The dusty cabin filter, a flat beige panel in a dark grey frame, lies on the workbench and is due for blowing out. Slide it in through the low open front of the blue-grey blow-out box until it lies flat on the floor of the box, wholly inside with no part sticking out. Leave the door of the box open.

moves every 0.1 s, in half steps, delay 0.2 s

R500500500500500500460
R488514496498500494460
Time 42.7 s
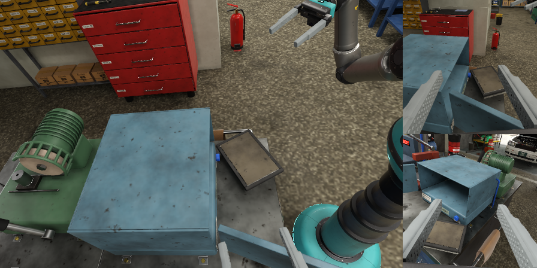C551 R546589399418524448445496584080e614639416 L508593272485523596598493517080e573617217

R470534492497500485460
R455554485494500477460
R445568480492502471460
R440576474494504467460
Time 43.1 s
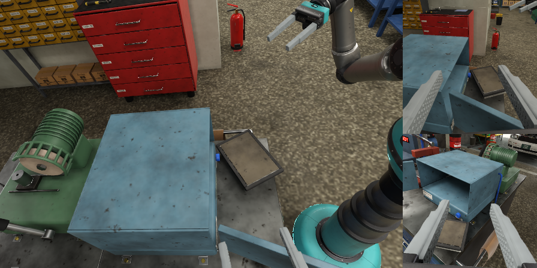C551 R542594398420529447445502584054e614639416 L508593272485523596598493517080e573617217

R443578467496504466460
R447578459496506466500
R451576454498508465500
R457574449499508467500
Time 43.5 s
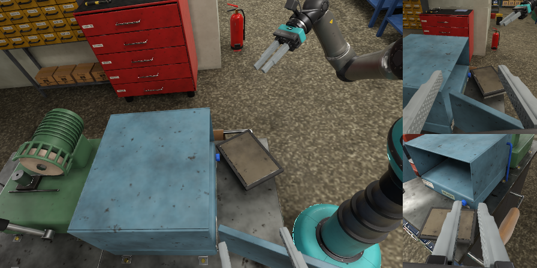C551 R529611391428545447450519584018e614637417 L508593272485523596598493517080e573617217

R461574444502510467500
R465572439502512467500
R471570435504512468500
R475568430504512468500e433494491
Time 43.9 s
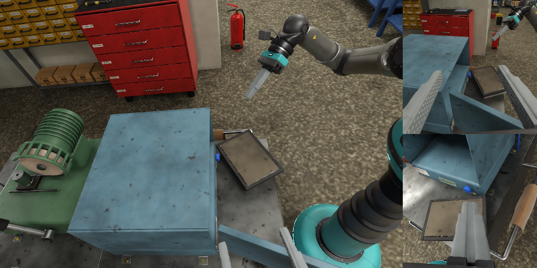C551 R519627380438562451462530587000e610633420 L508593272485523596598493517080e573617217

R480564426507512468500e420508473
R482562422507512468500
R487562421508514470500
R493560434507512475500
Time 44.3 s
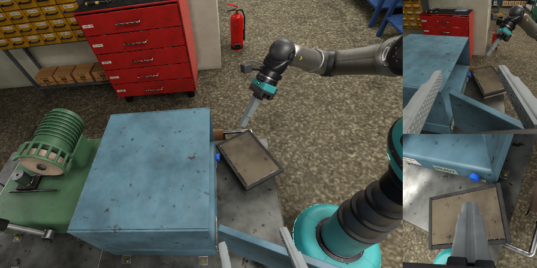C551 R514642365451577459478535591000e596631419 L508593272485523596598493517080e573617217

R498562455506508481500
R501558477505506487500
R501552492503504491500
R502536499
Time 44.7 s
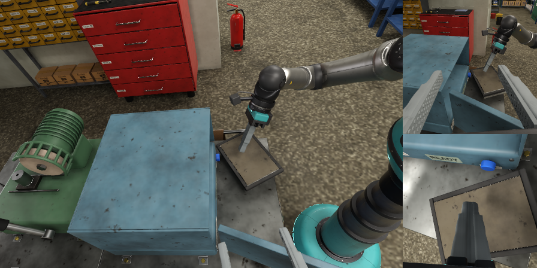C551 R512656353463587467492533594000e583636409 L508593272485523596598493517080e573617217

R500516500
hold
hold
hold
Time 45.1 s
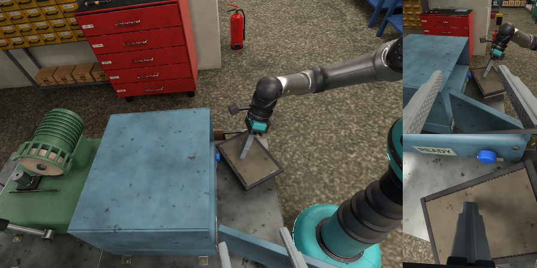C551 R513662352465588468494532594000e583638407 L508593272485523596598493517080e573617217

R500502500
R500508500
R500512500
R500512500
R500510500
R500510500
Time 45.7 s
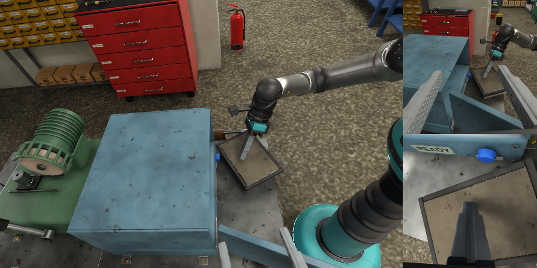C551 R513663352465588468494532595000e584638407 L508593272485523596598493517080e573617217

R500512500
R500512500
R500500500
hold
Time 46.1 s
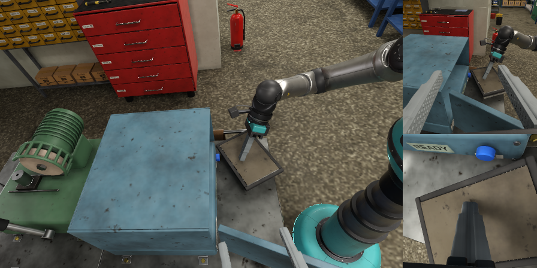C551 R512665352464588468494532594000e585639407 L508593272485523596598493517080e573617217

hold
hold
hold
hold
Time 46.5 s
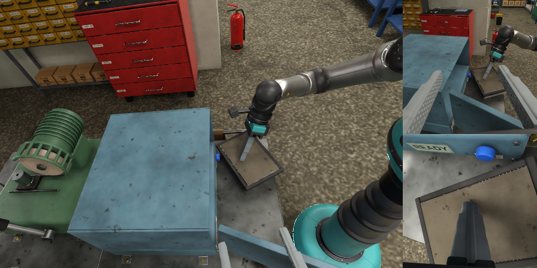C551 R512665352465588468494532594000e585639407 L508593272485523596598493517080e573617217

R517502493500498500500
R535504483500494500500
R552504476500492500500
R558504474500490500500
